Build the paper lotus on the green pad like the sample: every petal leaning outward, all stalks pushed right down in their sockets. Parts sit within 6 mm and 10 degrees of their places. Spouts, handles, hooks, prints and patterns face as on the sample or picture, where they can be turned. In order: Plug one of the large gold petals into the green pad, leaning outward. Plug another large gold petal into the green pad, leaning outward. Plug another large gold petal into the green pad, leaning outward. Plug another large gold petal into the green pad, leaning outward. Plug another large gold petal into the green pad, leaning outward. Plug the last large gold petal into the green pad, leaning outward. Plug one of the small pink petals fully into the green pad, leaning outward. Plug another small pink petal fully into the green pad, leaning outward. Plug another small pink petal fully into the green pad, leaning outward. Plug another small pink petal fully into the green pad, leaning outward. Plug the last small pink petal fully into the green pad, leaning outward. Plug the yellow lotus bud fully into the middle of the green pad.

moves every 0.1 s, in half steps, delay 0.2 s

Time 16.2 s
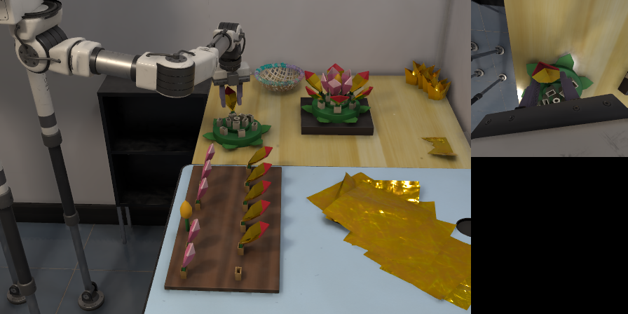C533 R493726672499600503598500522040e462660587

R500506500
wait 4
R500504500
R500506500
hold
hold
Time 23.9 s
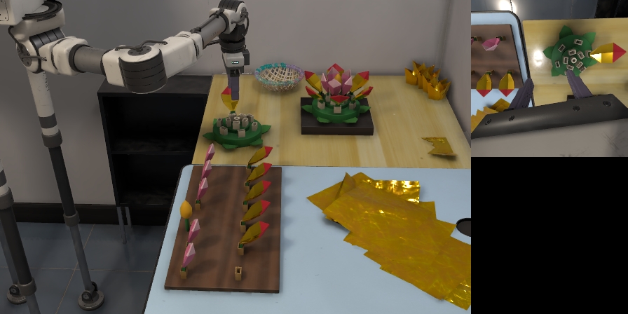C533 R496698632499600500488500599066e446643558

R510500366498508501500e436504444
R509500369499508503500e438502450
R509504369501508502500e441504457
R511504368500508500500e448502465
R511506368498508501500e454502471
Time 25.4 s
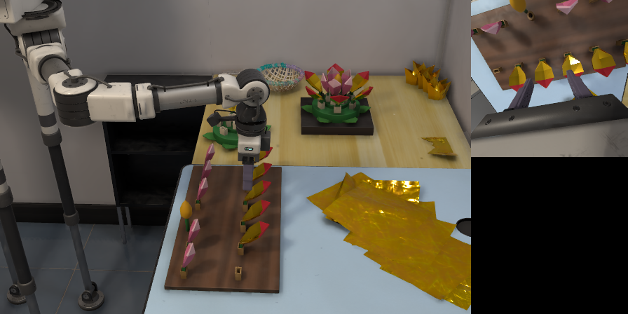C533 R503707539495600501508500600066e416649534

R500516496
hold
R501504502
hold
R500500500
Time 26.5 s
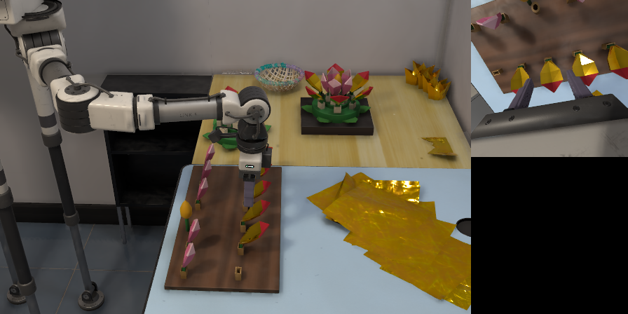C533 R503714535494600500509500600066e416653534

R500550500
R500544500500500500497e501514502
R500536500e501510502
R500524500500500500496
R501516502
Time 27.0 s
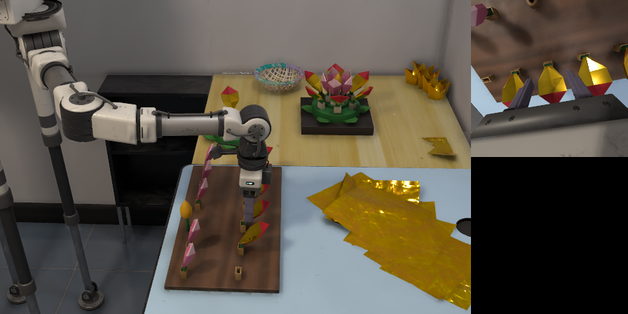C533 R503725535494600500509500600066e417658535

R500508500500500500497
hold
R500500500500500500497
R500500500
R500500500500500500497
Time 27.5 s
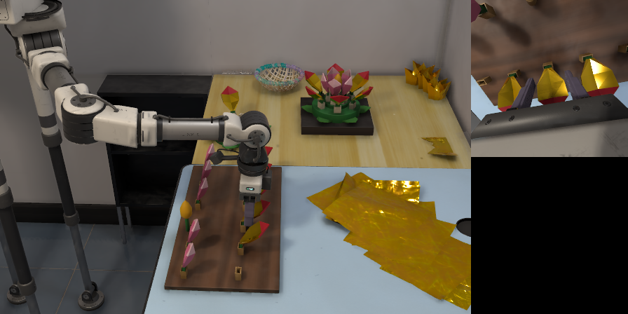C533 R503728535494600501509500600056e417660535

hold
R500500500500500500497
hold
hold
R500500500500500500497
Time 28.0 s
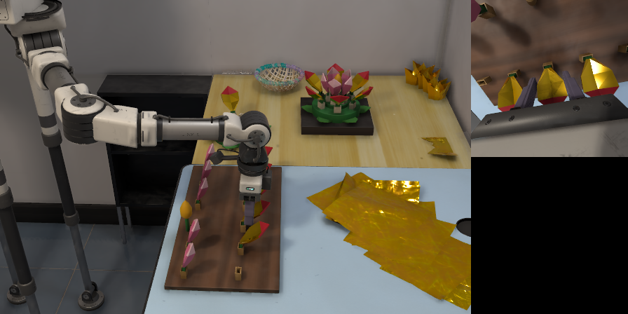C533 R503728535494600501509500600051e417660535

hold
hold
R500500500500500500497
hold
hold
R500500500500500500497
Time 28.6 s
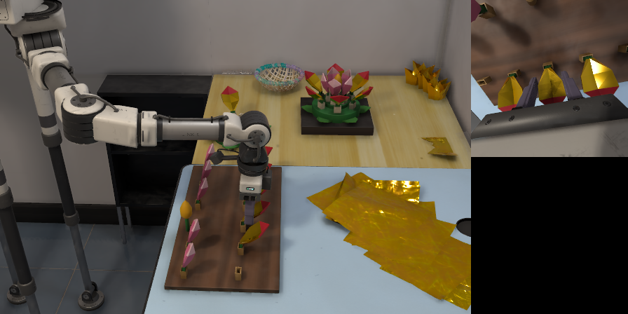C533 R503728535494600501509500600046e417660535

R500494500
R498484501
R499466503
R501444506500498500497
R503426526500494500509
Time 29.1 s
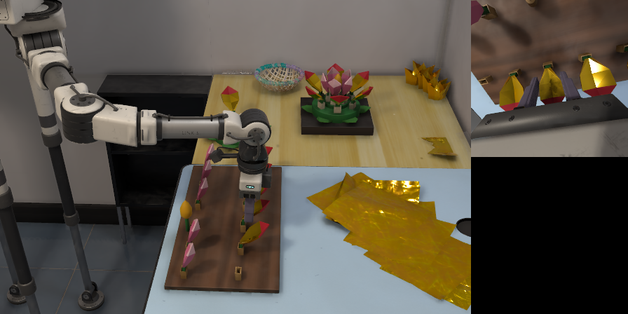C533 R503726535494600501509500600043e417659535

R504416555500490500497e504454500
R505422587500484500500e509458504
R506436609501480497500
R507456622502478499496e524476514
R507470627502478499509
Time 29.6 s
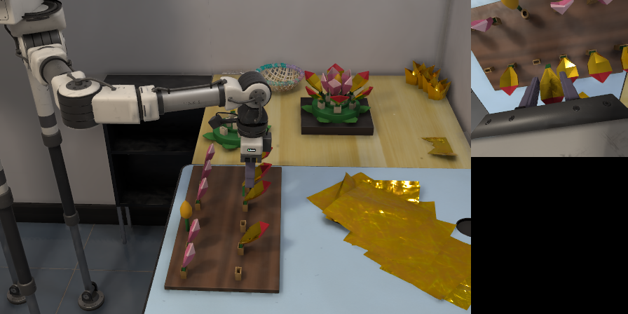C533 R504708548494600500501500600040e417650535

R507478631500476500497
R507482631501476497500e545494527
R507490634502476499500e551494533
R507492631502476499500e554492539
R508498633502476499500e558496546
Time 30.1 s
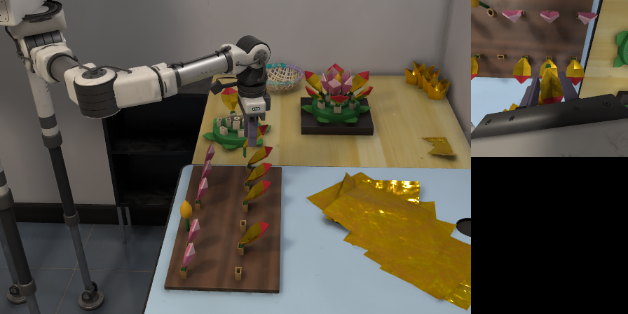C533 R505701580496600499481501598038e426647539

R507498631501476497500e562498553
R507500634501476497500e562504557
R507500634502476499500e564504565
R508502633502476499500e564498572
R507502631502476499500e557496573
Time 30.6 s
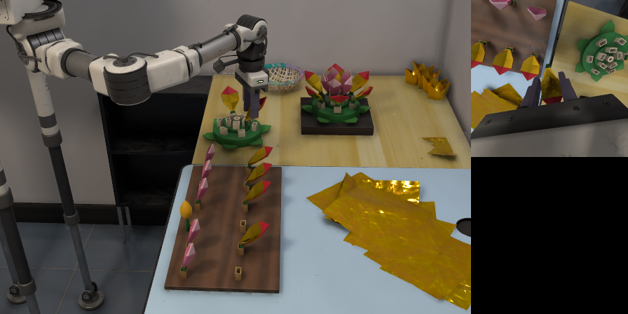C533 R507700613498600498461501592035e440646551

R507500631501476497500
R506502632501476497500
R506504630502478499500e551506591
R505506619502480499500e542504587
R506504600502482499500e531496576
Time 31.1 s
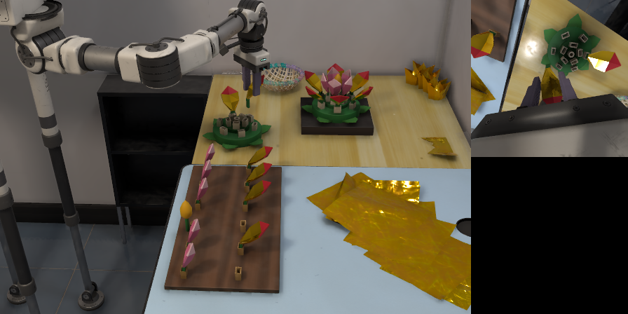C533 R508701646499600499443501582035e455646571

R505508578501486497500
R505504554501490497500
R501506534502494499500
R501508518
R501508506
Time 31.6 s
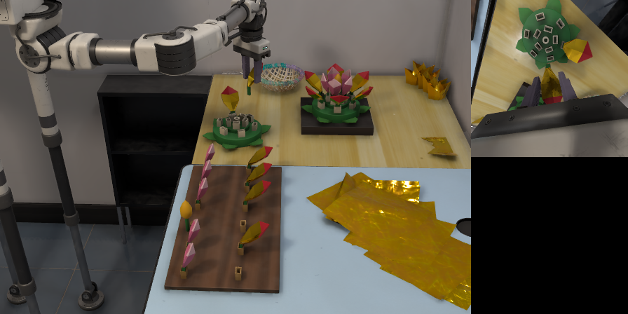C533 R509702666500600499433501574035e463647589

R500508500
hold
hold
hold
R502502499498500501500
R503508496497500502500
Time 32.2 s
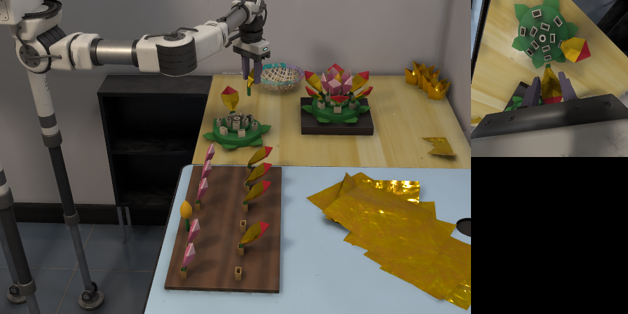C533 R509704668500600500432500574035e463648590

R503524496495500503500
R501540497495500503500
R502550499
R502550499e501516502
R500542500
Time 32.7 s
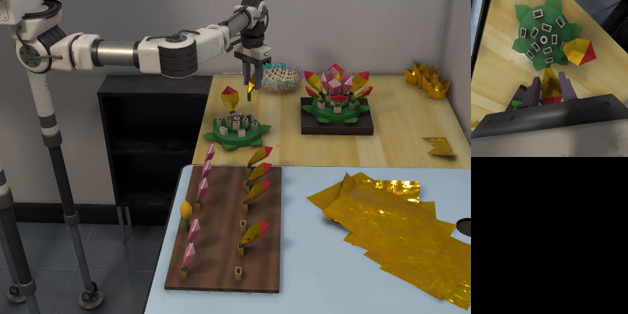C533 R510709667498600497432501574035e464650592

R500530500
R500520500
R499512498
R500506500
hold
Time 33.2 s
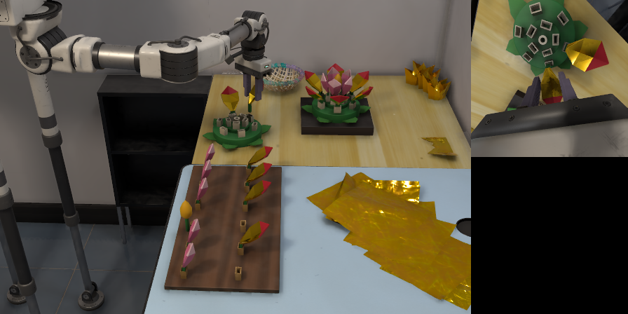C533 R510718667498600497432501574035e464654593

hold
hold
R500504500500502500500
R500510500
R501516502
R501518502
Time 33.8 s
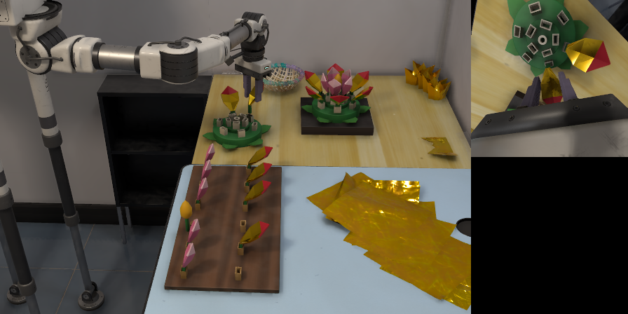C533 R510719667498600497433501574035e464654593

R498516501
R499512498
hold
R500502500
hold
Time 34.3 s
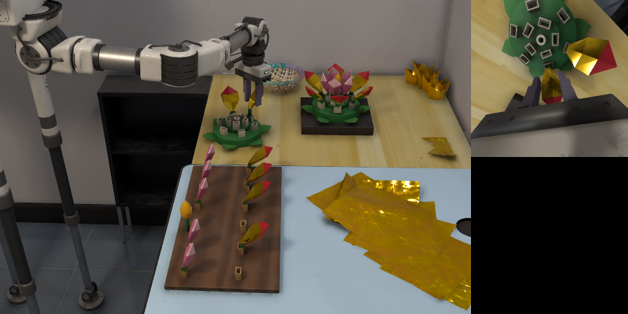C533 R510722667498600497433501574035e464656593

hold
R500506500
R500510500
R500516500
R500518500
R499516498
R500510500
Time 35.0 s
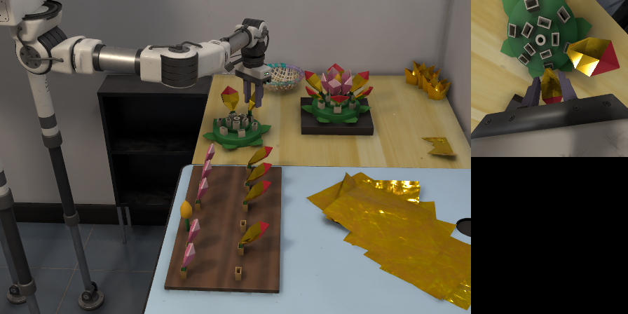C533 R510724667498600497433501574035e464657593

hold
hold
R499504498500500500527
hold
hold
